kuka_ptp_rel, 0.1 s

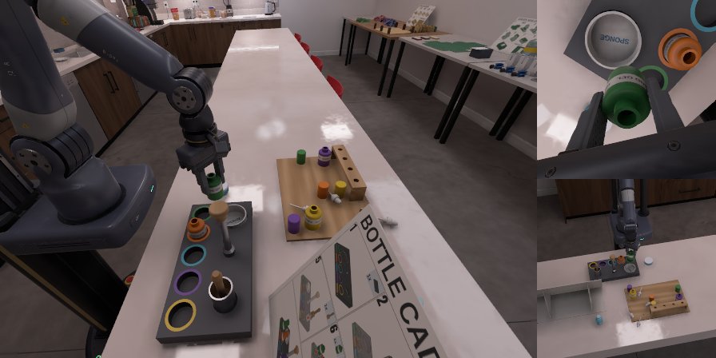R joints 7 20 108 0 52 32, 402 -40 137, 0 0 -100, -62 -79 0, 40. Torso joints 565. Base. Camera 527 -490 508, 2 77 -63, 100 -6 -4

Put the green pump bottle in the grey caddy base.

PTP_REL {A1 0.27, A2 -0.17, A3 3.39, A4 -0.02, A5 -3.23, A6 -0.24}
GRIP(1.0)
